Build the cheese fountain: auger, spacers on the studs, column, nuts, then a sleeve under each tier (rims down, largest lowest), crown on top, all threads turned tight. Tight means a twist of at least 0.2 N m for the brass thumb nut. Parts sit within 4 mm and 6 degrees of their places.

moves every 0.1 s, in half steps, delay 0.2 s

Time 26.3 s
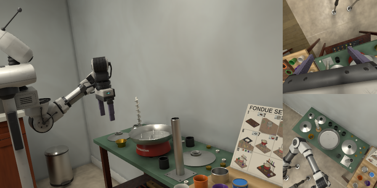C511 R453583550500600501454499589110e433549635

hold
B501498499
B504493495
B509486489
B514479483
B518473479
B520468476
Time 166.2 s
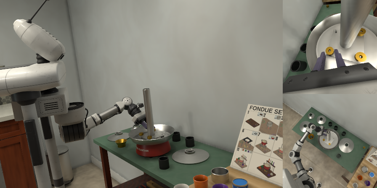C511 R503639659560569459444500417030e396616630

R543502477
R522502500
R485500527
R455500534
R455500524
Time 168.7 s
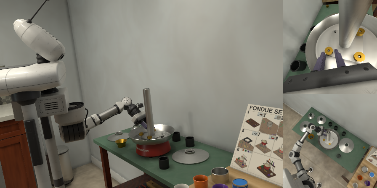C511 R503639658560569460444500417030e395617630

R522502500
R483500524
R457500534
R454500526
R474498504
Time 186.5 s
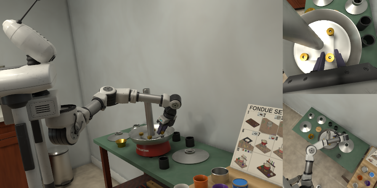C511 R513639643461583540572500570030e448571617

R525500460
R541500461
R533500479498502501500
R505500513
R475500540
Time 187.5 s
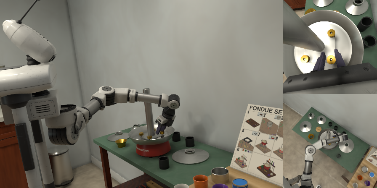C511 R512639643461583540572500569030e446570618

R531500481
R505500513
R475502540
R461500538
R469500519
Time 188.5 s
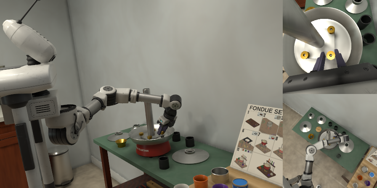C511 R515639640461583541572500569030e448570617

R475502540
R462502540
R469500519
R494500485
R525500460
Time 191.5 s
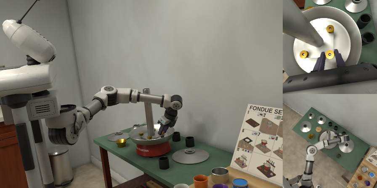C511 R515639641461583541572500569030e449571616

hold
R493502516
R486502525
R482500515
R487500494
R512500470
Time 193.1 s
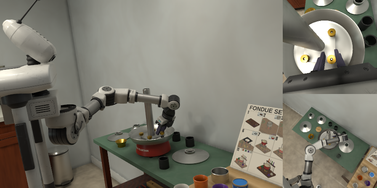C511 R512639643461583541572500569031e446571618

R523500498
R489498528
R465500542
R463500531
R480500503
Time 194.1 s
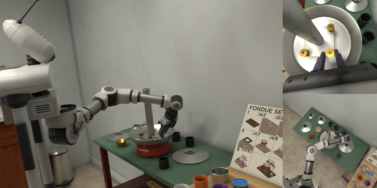C511 R516639638461583541572500569030e449571616

R465500543
R463500531
R480500503
R511500472
R535500458
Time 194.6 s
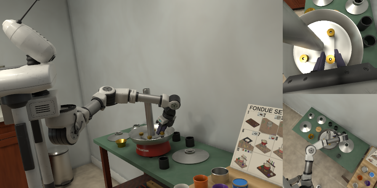C511 R512639643461583540572500569030e447571617

R537500469
R521500498
R488500530
R465500543
R464500533
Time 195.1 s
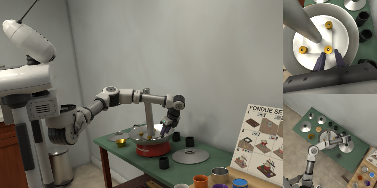C511 R518639639461583540572500569031e452572615

R477502507
R509502473
R535498457
R538500466
R524500491
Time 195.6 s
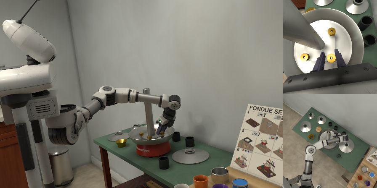C511 R514639641461582541572500570031e447570617

R499500513
R479500519
R479500517
hold
hold
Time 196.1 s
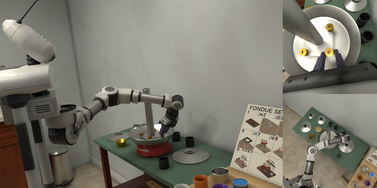C511 R515639640461583540572500569030e450571616

hold
hold
R500500500500500500470
hold
hold
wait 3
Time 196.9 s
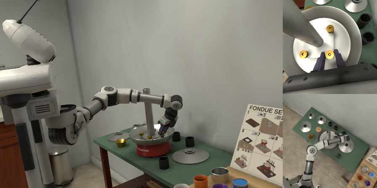C511 R515639641461583541572500569030e449571616

R500500500500502500500
R501498502500518500500
R501498502500538500500
R501498504501546497500
R501498504500540500500
R501498502500524500500
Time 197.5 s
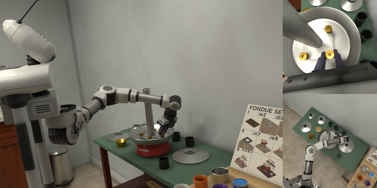C511 R515639641466583545580500560026e447569617

hold
R502498499
hold
hold
R503498501500524500500
R503498501502546499500
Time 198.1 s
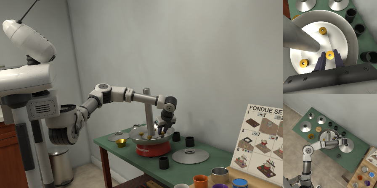C511 R515639641475583550590500544026e442567619

R503498501502554499500
R504498500500546500500
R502498499500530500500
hold
hold
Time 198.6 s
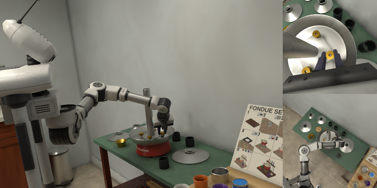C511 R516639641493583556599500513024e434564621

hold
hold
hold
R502498499500502500514
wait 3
R500498500
hold
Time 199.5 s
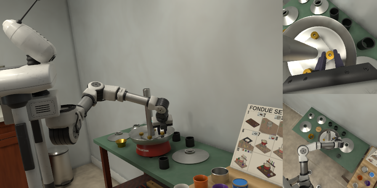C511 R516639641496583556600500508028e432563621

hold
hold
R500494496
R499484492
R499472485
R497464480500504500500e491488499
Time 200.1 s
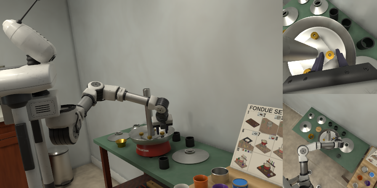C511 R516639641496583556600500507038e432563621

R487464466500514500500e471502509
R472470455500522500500e450506515
R454476458502532499500e428516519
R441480469502538499500e404512518
R428484491500540500500e386502510
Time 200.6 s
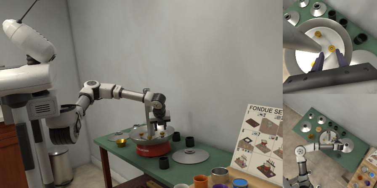C511 R513631634501583556600500498038e426562622

R422488509501540502500
R421492524501538502500
R423496534500536500500
R430498540500532500500
R439500541500528500500
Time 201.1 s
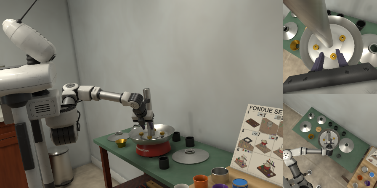C511 R495627632521582553593500463038e396562624

R453500535498522501500
R466502528498514501500
R481502518500508500500
R489502511500504500500
hold
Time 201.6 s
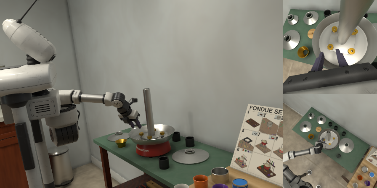C511 R480626641532583546582500443038e371565617

hold
hold
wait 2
B501503503
B505510510
R499502503 B510520520
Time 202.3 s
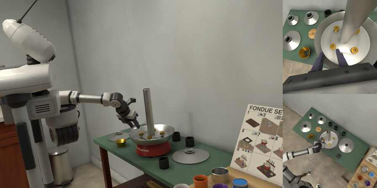C511 R479627642533583545581499441038e369566617

B514528529
B516532533
B515530532
B512525526
B507515516
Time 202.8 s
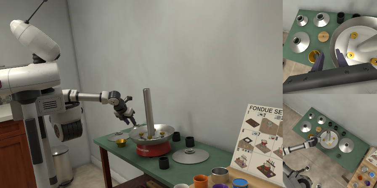C511 R471627664530583548585500448038e364566630

hold
hold
hold
hold
hold
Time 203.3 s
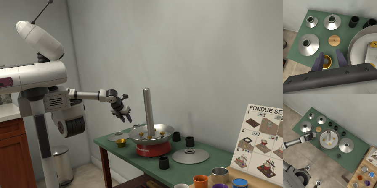C511 R466627678527583549588499452038e360566638

hold
R504500499500504500500
R508500499502510499500
R516502496504522499500
R522502491503532497500
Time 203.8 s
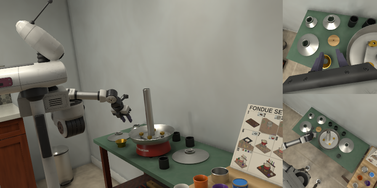C511 R466627677528583549587500451038e360566638

R532502488503544497500
R538502487505552496500
R540502487505556496500
R541502484504558494500
R540502482503560492500
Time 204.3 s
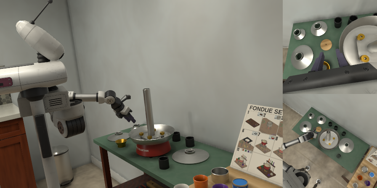C511 R474627675546580538563500423038e358571637

R541502480503560492500
R541502480503560492500
R540502480503560492500
R538502481501560491500
R537504479501560491500
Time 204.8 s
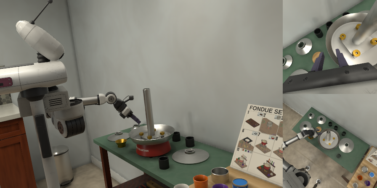C511 R485628670565576509515499401038e358581640

R537508479500560494500
R535508480500560494500
R530508484500556494500
R527510485500548496500
R522510490499538498500
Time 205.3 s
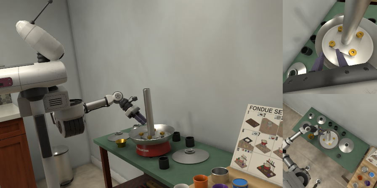C511 R494629664565571472461499408038e371597647

R516506492499528498500
R509504496499516498500
R504502499500508500500
R502502499500504500500
hold
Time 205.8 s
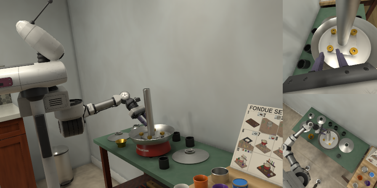C511 R499631662557569455438500421038e383602651

hold
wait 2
R505504496
R511510489500498500500
R520518484500496500500
R524522480
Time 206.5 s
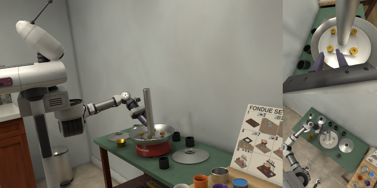C511 R499631662556569455437500422038e384603651

R524524480500496500500
R522526485
R513520491
R507514495
R503506497
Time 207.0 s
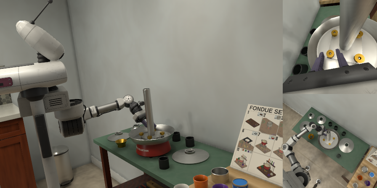C511 R505637657557570456439500420038e386605651

hold
R500500500
R498500501500500500462
hold
R500500500
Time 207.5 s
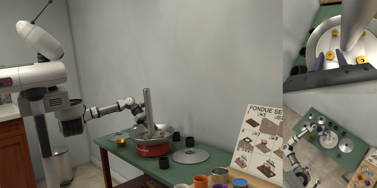C511 R506639657557569456440500420038e387606651

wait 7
R502500499
hold
hold
R499500498500518500500
R499500496500538500500
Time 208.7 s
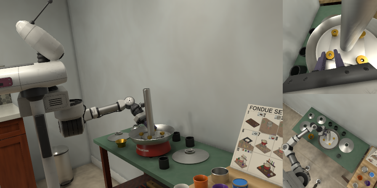C511 R506639657557569456440500420026e387606651

R499500496500544500500
R499500496500540500500
R499500498502524499500
hold
hold
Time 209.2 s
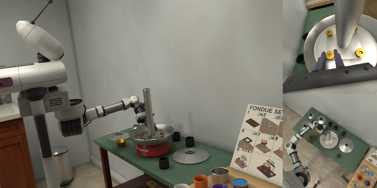C511 R505639656543569442420500440025e397606653

R501500497500500500500
hold
hold
R499500498500522500500
R499500496500546500500
R499500496500554500500
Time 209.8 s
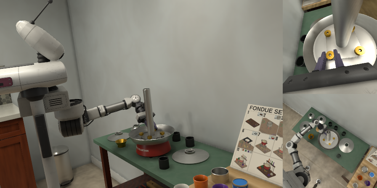C511 R505639656540570440417500444025e399605654

R499500496499548498500
R499500496499530498500
hold
hold
hold
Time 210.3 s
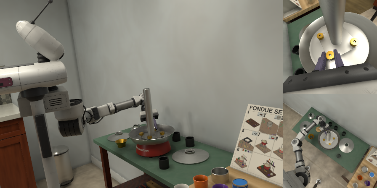C511 R505639656517569430403499476025e415603654

hold
R501500497502504499513
hold
hold
hold
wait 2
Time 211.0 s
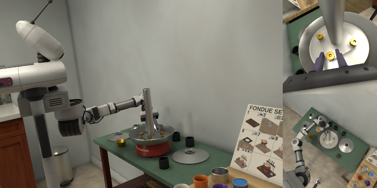C511 R505639656516570430403500478038e415602654

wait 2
R498494505
R497486510
R496474517
R499464524498496501500
R508460542497488499500
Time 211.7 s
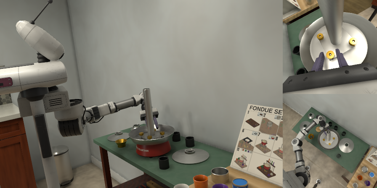C511 R505637657516570430402500478038e416602654

R516464558497480499530
R525474570496470500500
R533484575495464498500
R536494576494460496500
R538504576494456496500
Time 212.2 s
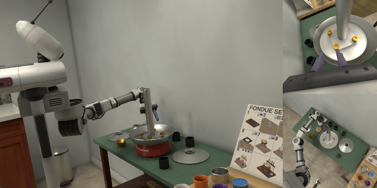C511 R508628671528568432408499461038e420596655

R535516568492454495500
R532530561491452493500
R530548551493452492500
R530560544495456493500
R527562537499460496500
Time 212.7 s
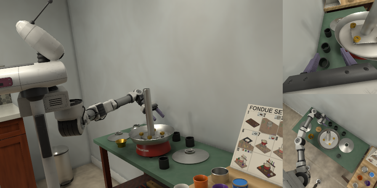C511 R518632689557561445430499428068e425598654

R522558530499466498500
R516548524500474500500
R511536517500480500500
R506522510500488500500
R502512506500494500500
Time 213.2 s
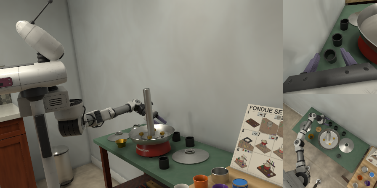C511 R524646697572559463455500411068e419609653

hold
R502502499
hold
R500500500
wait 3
R507512495
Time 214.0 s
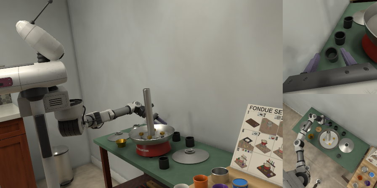C511 R524649698574559466459500409068e418610653

R514524492
R517538489
R516542492502498499469
R512534493
R507522495
R502510499
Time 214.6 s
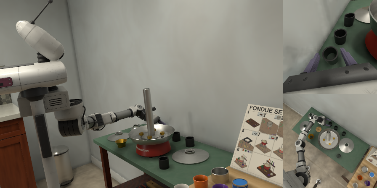C511 R527655696574559467459500409068e420614652

R500504500
hold
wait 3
R500494500
R500484500
R500462500
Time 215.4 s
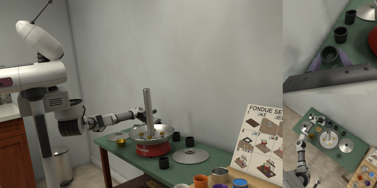C511 R528658696574559467459500409051e420615651

R497440497e483466513
R489418489500502500500
R482404481
R476396471500504500500
R471392464
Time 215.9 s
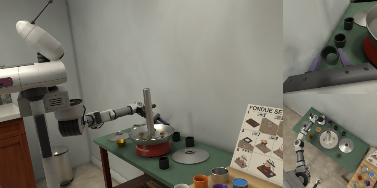C511 R527647695574559467459500409051e416609653

R468390461498504501500
R465390460498504501500
R467390459499504498500
R468390461499504498500
R470390462500506500500
